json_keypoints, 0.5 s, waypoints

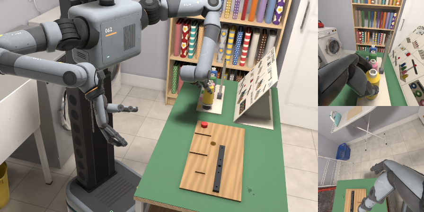R 457 -287 292, 63 62 -45, 26 -73 -64, 96, tips 17 -13 122, 29 106 123, 6 107 125, -18 107 121. L 362 377 125, 43 46 -77, 73 -69 0, 40, tips 16 -17 123, 26 -73 125, 6 -74 125, -13 -42 57. Base. Camera 1055 -880 916, -53 66 -54, 76 65 4
{"right": {"points": [380.5, -362.3, 346.9, 441.8, -245.2, 329.4, 471.4, -329.4, 255.2], "thumb": [16.9, -12.7, 121.9], "index": [29.1, 106.0, 123.5], "middle": [5.6, 107.0, 124.6], "ring": [-18.0, 106.8, 121.1]}, "left": {"points": [310.3, 321.8, 218.0, 384.2, 356.5, 125.2, 340.5, 397.8, 125.2], "thumb": [16.4, -16.8, 123.4], "index": [25.9, -72.8, 124.9], "middle": [5.6, -74.0, 124.6], "ring": [-13.5, -42.2, 56.9]}, "base": [0.0, 0.0, 0.000]}

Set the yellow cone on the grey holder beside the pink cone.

{"right": {"points": [380.6, -362.4, 346.8, 441.9, -245.3, 329.3, 471.5, -329.4, 255.1], "index": [29.1, 105.9, 123.5]}, "left": {"points": [309.8, 322.3, 192.4, 378.5, 361.8, 99.4, 345.4, 393.0, 99.4], "thumb": [17.9, -34.0, 120.5], "index": [24.9, -64.7, 123.5], "middle": [5.6, -65.8, 122.4], "ring": [-13.3, -41.4, 57.4]}}
